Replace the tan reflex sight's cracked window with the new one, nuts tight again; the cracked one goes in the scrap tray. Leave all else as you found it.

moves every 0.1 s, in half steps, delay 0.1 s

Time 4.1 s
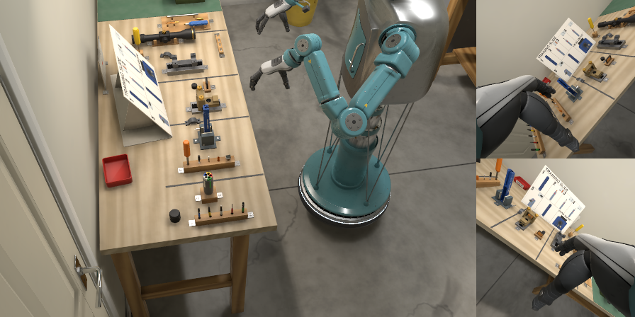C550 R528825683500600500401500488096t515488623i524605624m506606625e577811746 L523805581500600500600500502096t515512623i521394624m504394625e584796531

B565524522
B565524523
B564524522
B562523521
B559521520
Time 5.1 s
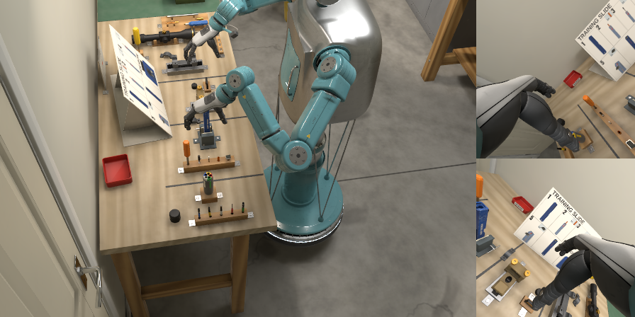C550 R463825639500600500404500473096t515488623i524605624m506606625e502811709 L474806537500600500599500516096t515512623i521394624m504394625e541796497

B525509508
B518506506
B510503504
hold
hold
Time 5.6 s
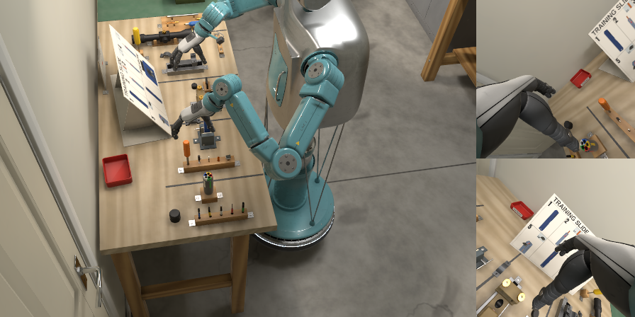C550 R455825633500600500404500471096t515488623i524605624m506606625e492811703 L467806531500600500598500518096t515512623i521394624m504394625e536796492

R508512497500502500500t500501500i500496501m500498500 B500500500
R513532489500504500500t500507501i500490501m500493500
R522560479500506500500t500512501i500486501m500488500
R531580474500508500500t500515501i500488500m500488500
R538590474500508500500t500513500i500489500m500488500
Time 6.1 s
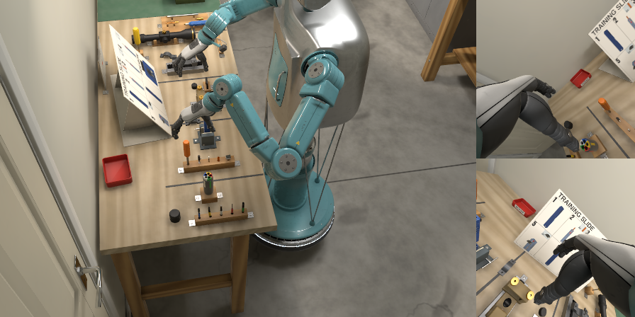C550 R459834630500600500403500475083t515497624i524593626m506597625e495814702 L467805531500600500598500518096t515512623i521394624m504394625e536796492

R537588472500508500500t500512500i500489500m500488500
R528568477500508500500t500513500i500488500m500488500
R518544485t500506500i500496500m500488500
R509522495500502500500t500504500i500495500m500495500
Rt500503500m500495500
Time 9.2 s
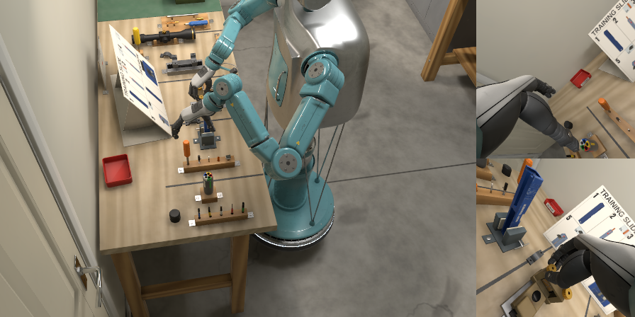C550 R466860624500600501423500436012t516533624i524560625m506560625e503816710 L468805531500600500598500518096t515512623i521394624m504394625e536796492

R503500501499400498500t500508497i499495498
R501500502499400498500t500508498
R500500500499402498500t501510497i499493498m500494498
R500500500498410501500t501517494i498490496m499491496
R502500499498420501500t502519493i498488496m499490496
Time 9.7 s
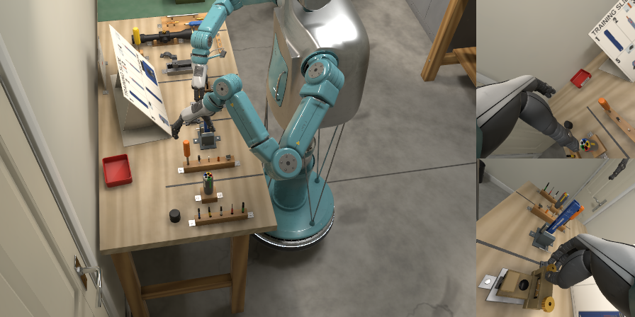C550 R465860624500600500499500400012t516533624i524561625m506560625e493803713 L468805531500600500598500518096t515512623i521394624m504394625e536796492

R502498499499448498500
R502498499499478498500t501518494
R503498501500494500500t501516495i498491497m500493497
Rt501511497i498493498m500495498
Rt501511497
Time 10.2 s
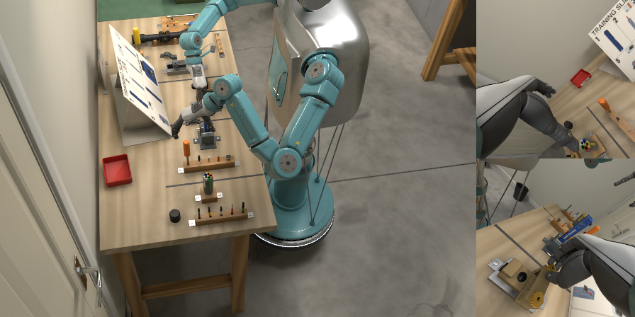C550 R465859624500600499522499403012t515533624i524560625m506559625e490803710 L468805531500600500598500518096t515512623i521394624m504394625e536796492

R500500494502502499500t500506499i499496499m500497499
R496500482502508499500t500501500i500499500m500499500
R493498473500510500500t500500499i501501500m500501500
R493498467498512501500t500501499i501503500m500503500
R496500463498512501500t499504498i500504500m500504500
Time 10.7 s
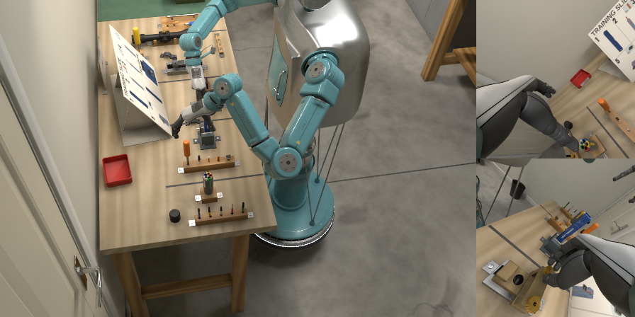C550 R464859621500600500516500401022t515523625i524561625m506560625e489803707 L468805531500600500598500518096t515512623i521394624m504394625e536796492

R505500465498512501500t501506498i500504500m500504500
R512498473500510500500t503505498i500506500m500507500
R519498481500510500500t506503499i500505500
R518500491500512500500t507500500
R518502504500512500500e507498514
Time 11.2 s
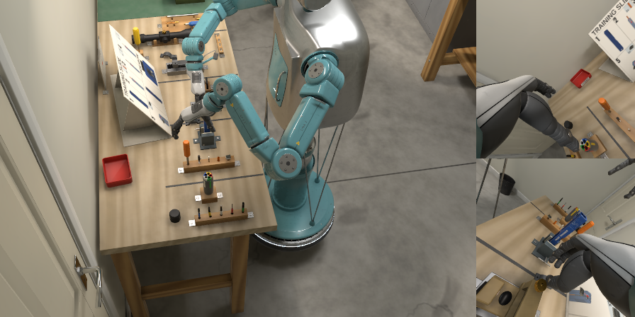C550 R466859615500600500507500400024t514528623i524568625m506567625e489805704 L468805531500600500598500519096t515512623i521394624m504394625e536796492

R513504512500512500500t504497501e509496520
R509504518500512500500t503495502
R503502522500512500500t502494502
R496502525500512500500t500492502m501501500
R489502523500512500500t498491502
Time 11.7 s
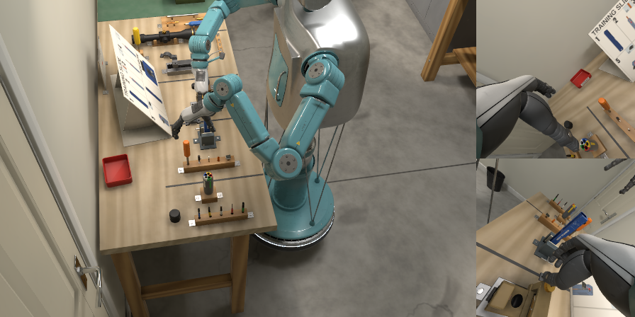C550 R468859618500600500498500400023t520529624i524568625m506568625e491804708 L468805531500600500598500518096t515512623i521394624m504394625e536796492

R483502519500512500500t495491501
R481502511500512500500t494493501
R478500503500512500500t493496500
R481500494500512500500t494500500
R484500484500510500500t496503499
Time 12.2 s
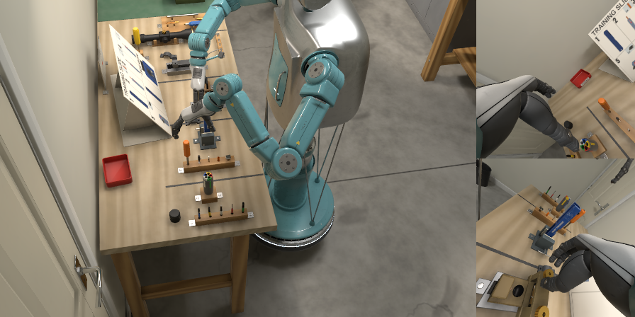C550 R464859621501600500486500401036t515517625i524568625m507569625e492804711 L468805531500600500598500518096t515512623i521394624m504394625e536796492

R489500481501510502500t497506499
R494498477501510502500t499508499
R501498478498512501500t502510499
R508498480497512499500t505511499
R514498486500512500500t507510499
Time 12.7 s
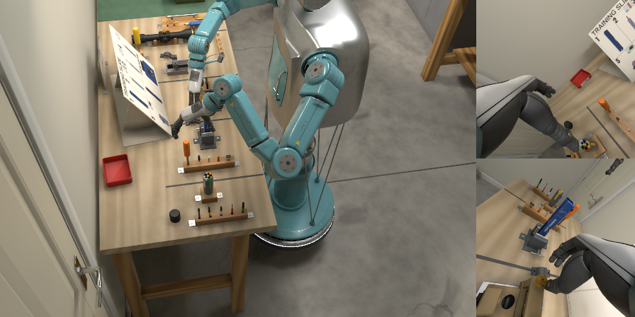C550 R462859616500600500476500403030t508523624i524568625m507569625e491806707 L467805531500600500598500518096t515512623i521394624m504394625e536796492

R519500493500510500500t509507500
R520502503500510500500t508502500
R516502516500512500500t506499501
R509502520500512500500t503496501
R502502523500512500500t501494501
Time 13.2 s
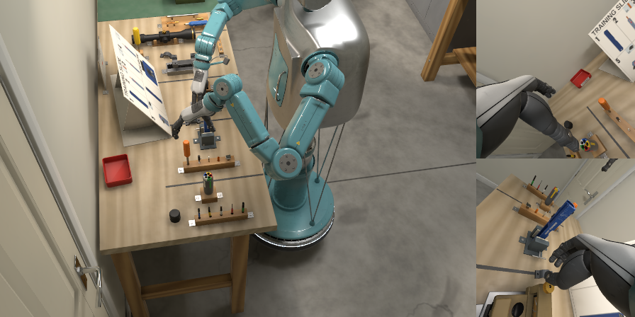C550 R466859617500600499467499406021t519533623i524568625m507569625e494808709 L468805531500600500598500518096t515512623i521394624m504394625e536796492

R498502524500512500500t499492501
R489502523502510499500t496490501
R483502519500510500500t494490502
R478500510501512502500t492492501
R477500500501512502500t490496500
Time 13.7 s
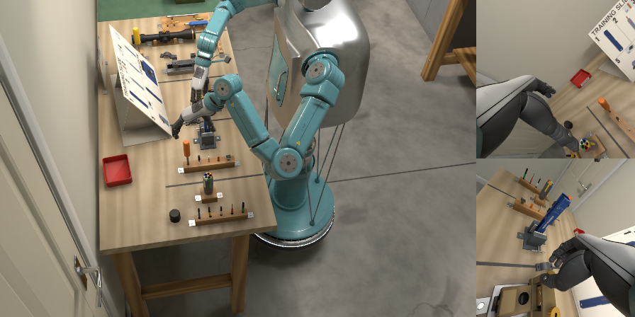C550 R464859622500600500457500410033t519520625i524568625m507569625e496807712 L468805531500600500598500518096t515512623i521394624m504394625e536796492

R478498491500510500500t492501500
R482498485500510500500t495504499
R487498481500510500500t498506499
R495500479498510501500t501507499
R502500480498512501500t504508500
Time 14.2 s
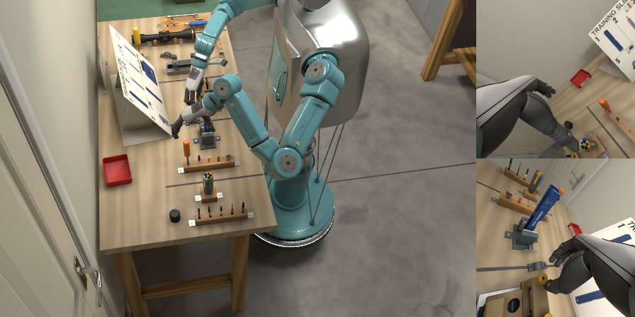C550 R460859618500600500449500414033t508520624i524568625m507569625e494809708 L467805531500600500598500518096t515512623i521394624m504394625e536796492

R509500484500512500500t506507500
R518500490500510500500t508506500
R520502497500510500500t509502500
R522502507500512500500t509498501
R518502515500512500500t507495502
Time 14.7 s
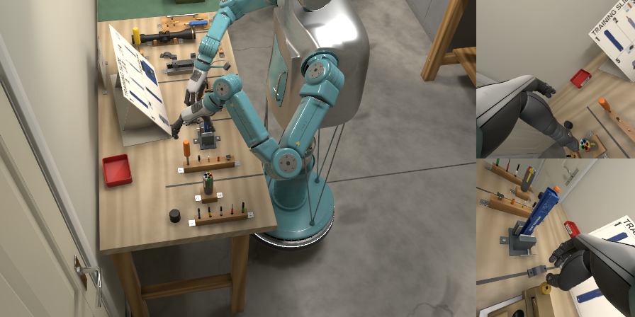C550 R462859617499600499441499420020t515533623i524568625m507569625e496812707 L468805531500600500598500518096t515512623i521394624m504394625e536796492

R514504521502512499500t505492502
R507504525501510497500t501490502
R498504526502510499500t498489502
R491502522500512500500t494489502
R484502516500512500500t492492501e501494508
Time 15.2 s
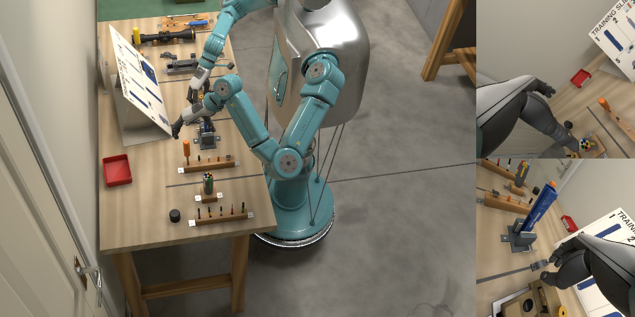C550 R464859621500600500433500426030t523523625i524568625m507569625e499813710 L468805531500600500598500518096t515512623i521394624m504394625e536796492

R480502509500510500500t491496500
R477500500501510502500t492501499
R478500493501512502500t494504499
R483500487500512500500t497507499
R487500481500510500500t500509499
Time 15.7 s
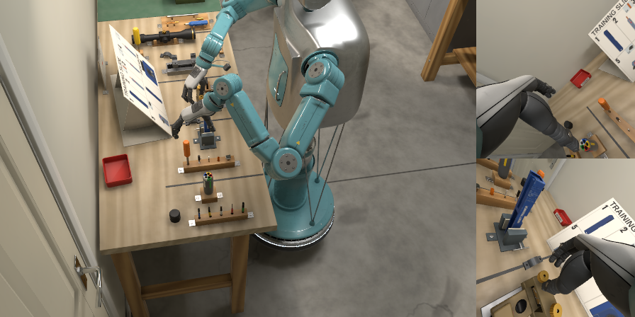C550 R459859621500600500425500433037t510517625i524568625m507569625e498813708 L468805531500600500598500518096t515512623i521394624m504394625e536796492

R495498480500510500500t503510499
R500498483500508500500t506510499
R505500490500506500500t508507500
R504500494t508504500
Rt507500501
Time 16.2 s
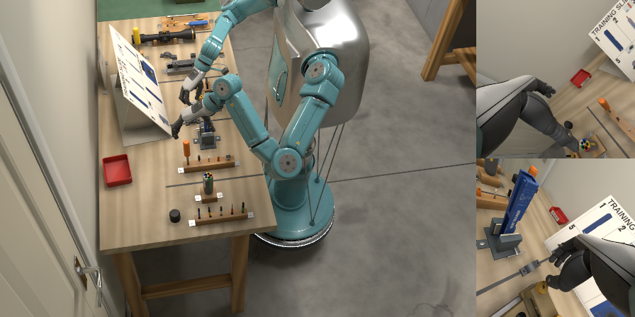C550 R458859618500600500422500438024t514529623i524568625m507569625e497815704 L468805531500600500598500518096t515512623i521394624m504394625e536796492

hold
Rt503497501
Rt501496501
R504502499t501495501
R511502496t500494501
R518502498500502500500t500494501
R522502503500504500500t499493501
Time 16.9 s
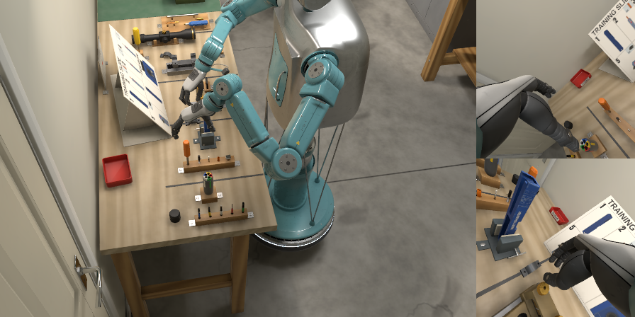C550 R459859618500600500422500438024t517529624i524568625m507569625e497815704 L467805531500600500598500518096t515512623i521394624m504394625e536796492

R522504509500504500500t499491501
R519504519500504500500t498489501
R513504525502504499500t496488501
R503502527502504499500t494488501
R493500522500504500500t493492501
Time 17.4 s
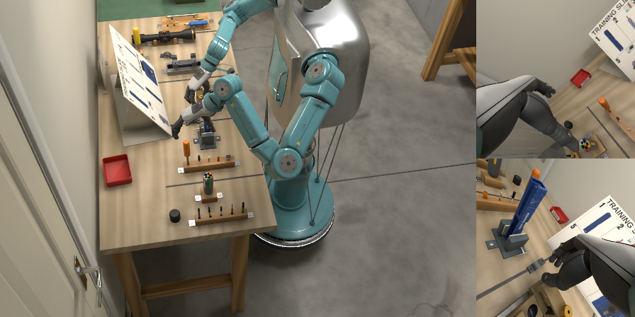C550 R464859620500600500419500441031t520522624i524568625m507569625e500816707 L468805531500600500598500518096t515512623i521394624m504394625e536796492

R486500514500504500500t494498500
R483500506500504500500t496501500
R481500500500504500500t500506499
R481500494t502507499
R483498489500504500500t503509499
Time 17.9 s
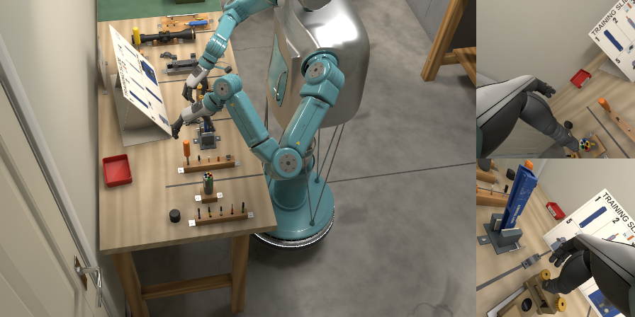C550 R460859623500600500417500444036t512517625i524568625m507569625e500815708 L468805531500600500598500518096t515512623i521394624m504394625e536796492

R488498483t504510499
R495498479498504501500t506511499
R505498477498504501500t508510499
R514500480500504500500t509507500
R519502489500504500500t508501501
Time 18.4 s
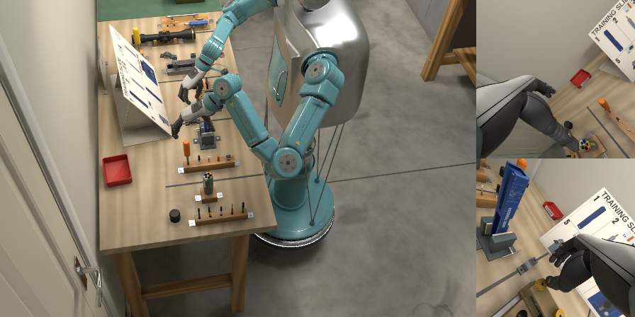C550 R458859619500600500415499447023t514530623i524568625m507569625e498817703 L467805531500600500598500518096t515512623i521394624m504394625e536796492

R523502498500504500500t504498501
R519500506500504500500t502496501
R517502513t499494501
R511502519500504500500t497492501
R506502523t495490501
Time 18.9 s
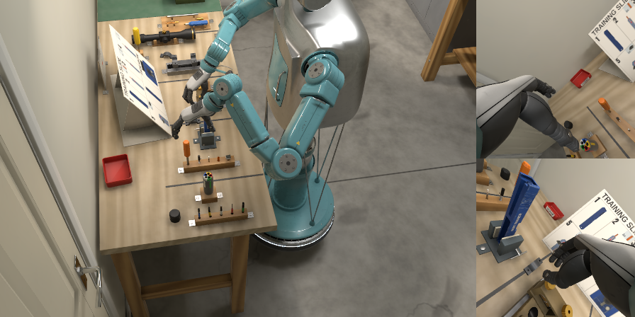C550 R462859619500600499414499449021t522533623i524568625m507569625e500818703 L468805531500600500598500518096t515512623i521394624m504394625e536796492

R497502522502504499500t493490501
R488502519502504499500t491492501e498488511
R479500514500504500500t490496501e494488506
R477498506500504500500t492501500
R476500498501504502500t496504499
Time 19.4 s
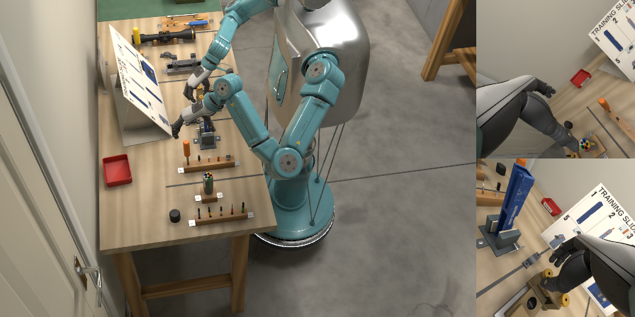C550 R461859624500600500412500452036t513517625i524568625m507569625e500817706 L468805531500600500598500518096t515512623i521394624m504394625e536796492

R480498490501504502500t499506499
R486498484498504501500t502507499
R493498481t504507500
R500498481500504500500t507507500
R510500480500504500500t509506500
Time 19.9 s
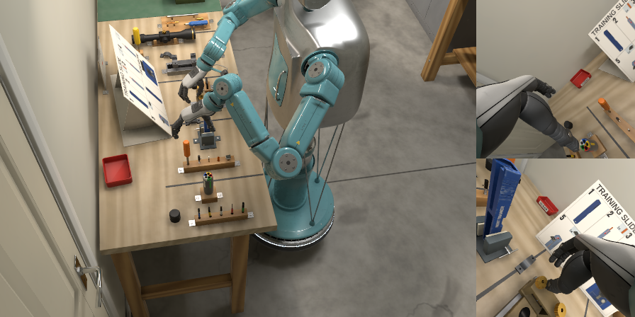C550 R457859622500600500411500455032t507522624i524568625m507569625e499817704 L468805531500600500598500518096t515512623i521394624m504394625e536796492

R518500485500504500500t510503500
R525502493500504500500t509499501
R525502504500504500500t507495501
R523504511499504498500t504492502
R517504517t501490502
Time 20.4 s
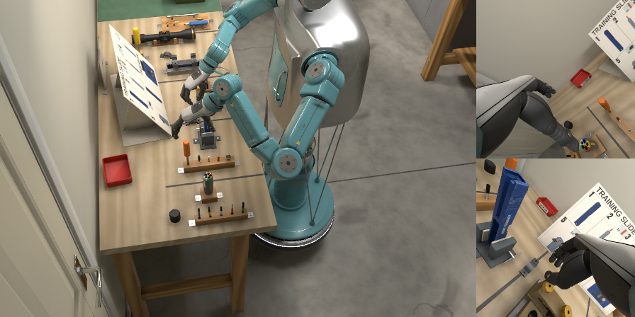C550 R460858619499600500409499458020t518533623i524568625m507569625e499819701 L468805531500600500598500518096t515512623i521394624m504394625e536796492

R510504522502504499500t497488502
R502504523t494488502
R493502522502504499500t492491501
R484502516500504500500t490496500
R478500510500504500500t492501499
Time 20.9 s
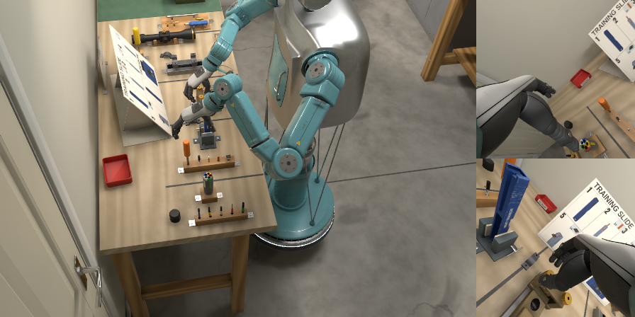C550 R462859623500600500408500461034t520519625i524568625m507569625e501819704 L468805531500600500598500518096t515512623i521394624m504394625e536796492

R477500502500504500500t494505499
R478500493501504502500t497507499
R485500486501504502500t500508499
R491498482500504500500t503509500
R500498481t506508500
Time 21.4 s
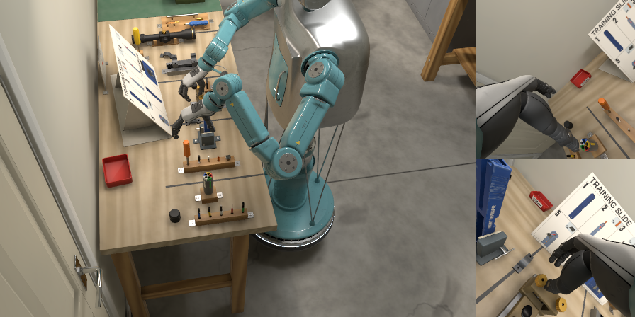C550 R457859623500600500406500465033t508520624i524568625m507569625e500819702 L468805531500600500598500518096t515512623i521394624m504394625e536796492

R508500480500504500500t508507500
R516502484500504500500t509503500
R523502492500504500500t509499501
R526502502499504498500t507496501e506504504
R525504510499504498500t505493502e506502511
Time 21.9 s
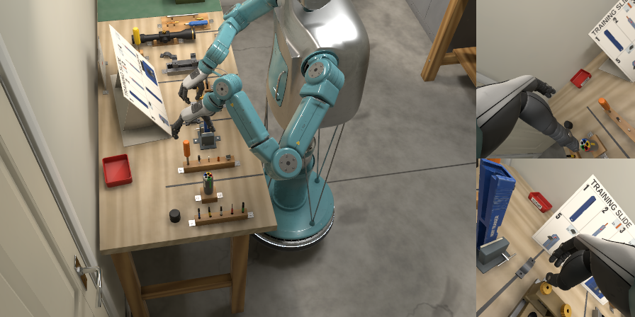C550 R459858620499600500405499467020t516533623i524568625m507569625e500821699 L468805531500600500598500518096t515512623i521394624m504394625e536796492

R520504516500504500500t502489502e509500514
R514504521502504499500t498487503
R505504521502504499500t494486502
R495504523502504499500t491488502
R485502518500504500500t490494500
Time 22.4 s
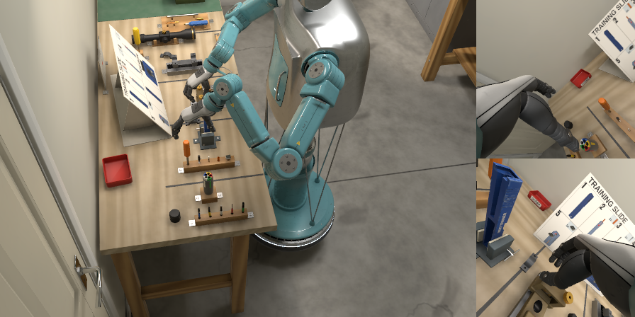C550 R463858622500600500404500470029t523524625i524568625m507569625e501821701 L468805531500600500598500518096t515512623i521394624m504394625e536796492

R480502509500504500500t492500500
R479502501t496503499
R481500494500502500500t499506499
R483500489500504500500t502507499
R490500484t504507499
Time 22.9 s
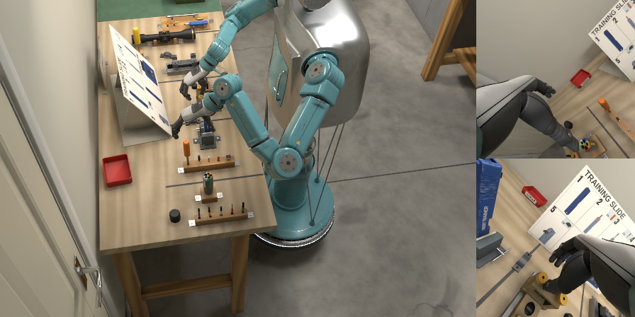C550 R458859625500600500404500473036t510518625i524568625m507569625e501820702 L468805531500600500598500518096t515512623i521394624m504394625e536796492

R498500482500504500500t505506500
R506500481500504500500t506504500
R516500484500504500500t507500501
R521500493500504500500t505498501
R532502506500504500500t503496501
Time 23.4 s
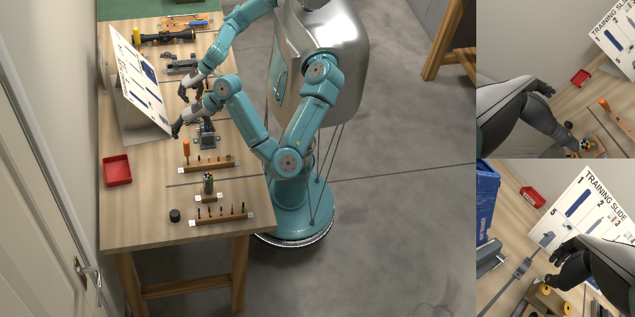C550 R458858620500600500403500477023t516530623i524568625m507569625e500822697 L468805531500600500598500519096t515512623i521394624m504394625e536796492

R544502523500504500500t500494501
R544504529502504499500t496492501
R524502521502504499500t494494501
Rt496498500
R500500500500502500500t498501500
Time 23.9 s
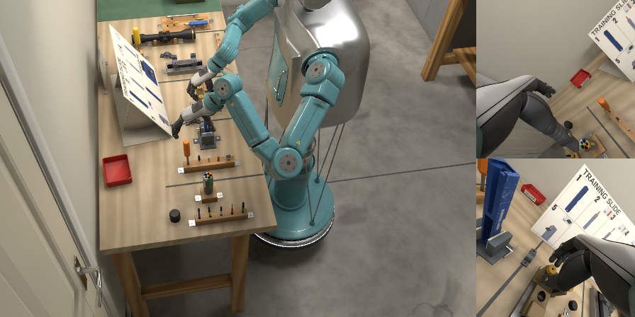C550 R466859624500600500402500480029t517524624i524568625m507569625e504823700 L468805531500600500598500518096t515512623i521394624m504394625e536796492

hold
Rt500502500
hold
Rt500503500i500498500m500499500
Rt500505500i500495500m500496500
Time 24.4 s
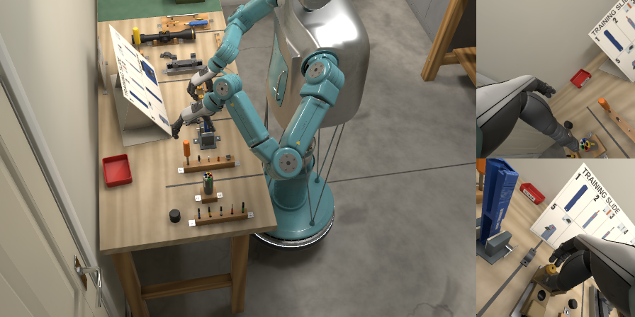C550 R466859624500600500402500481028t515525624i524568625m507568625e504823700 L468805531500600500598500518096t515512623i521394624m504394625e536796492

Rt500505500
Rt500505500i500495500m500496500
Rt500504500i500496500m500496500
Rt500503500m500496500
Rt501509497i499495499m499497499
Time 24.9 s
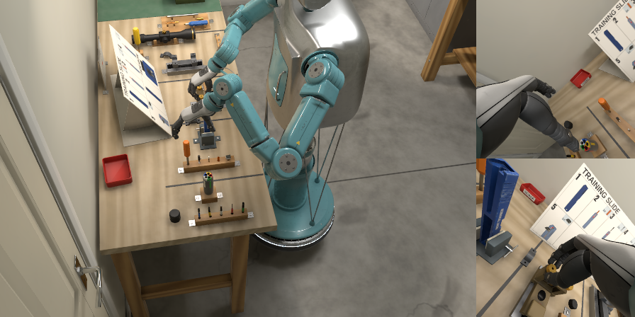C550 R466859624500600500402500481015t515531625i524562626m507562625e504823700 L468805531500600500598500518096t515512623i521394624m504394625e536796492

Rt502520493i498491497m499493497
R500500500500498500500t502521492i498490496m499492496
R500498500500490500500t502520492i498488495m500491496
R500498500500478500500t502519493i498488496e492482524
R498500501500452500500
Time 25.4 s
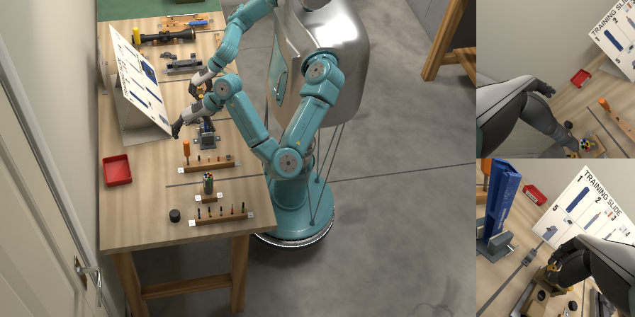C550 R466858624500600500404500473011t515535623i525560625m507561624e503821702 L468805531500600500598500518096t515512623i521394624m504394625e536796492

R498502501500426500500
R501500502500420500500t502520492m499491496
R501498502498428501500
R500500500497434499500t502519493i497490496
R498500501499434498500t502517494m500492497
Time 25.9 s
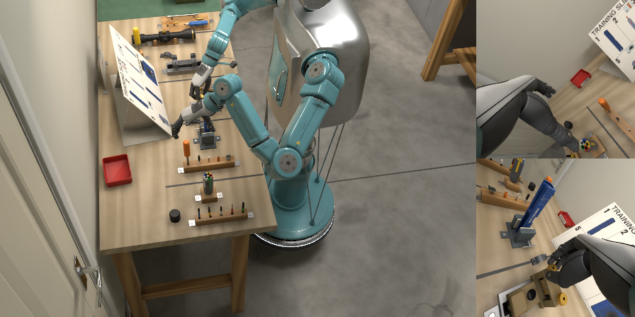C550 R466859624500600500439500421011t515535623i524560625m506561624e499810714 L468805531500600500598500518096t515512623i521394624m504394625e536796492

R498498501500430500500t502516495i498491497
R498498501500422500500m500493497
R498498501500422500500t502516495
R500496500500424500500t502515495i498492497
R500494500500426500500t502513496m500494498
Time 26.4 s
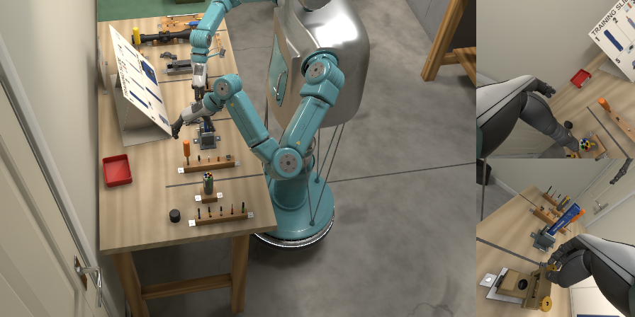C550 R465858625499600500501500400011t515534624i524560625m506561624e492800713 L468805531500600500598500518096t515512623i521394624m504394625e536796492

R499494498499428498500t502512496i498493498m500495498
R502494499499434498500
R502492499500438500500
R500492500500448500500t501511496
R499492498500460500500
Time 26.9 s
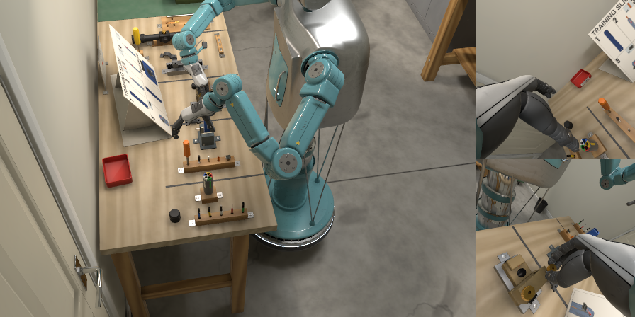C550 R466856624500600500552500414012t515534624i524561625m507562625e486800705 L468805531500600500598500518096t515512623i521394624m504394625e536796492

R500494500500478500500
Rt502514496i499492497m499494498
Rt502517494i498490496m499493497
Rt502518494m499492497
Rt502517494
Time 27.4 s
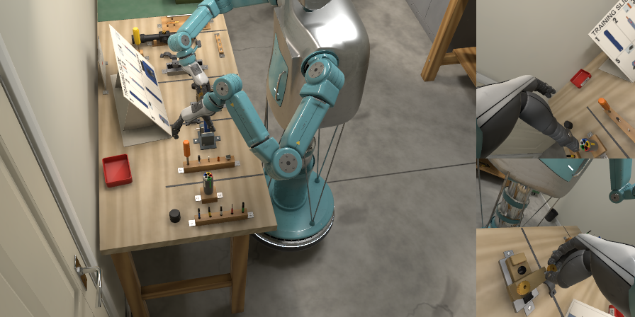C550 R466855624500600500563499422011t515534624i524560625m506561624e484799701 L468805531500600500598500518096t515512623i521394624m504394625e536796492

R499494503500502500500t503518494
R496480506500508500500
R486472520500526500500
R472476546500558500500e526476569
R457484570500586500500t502517494e545472592
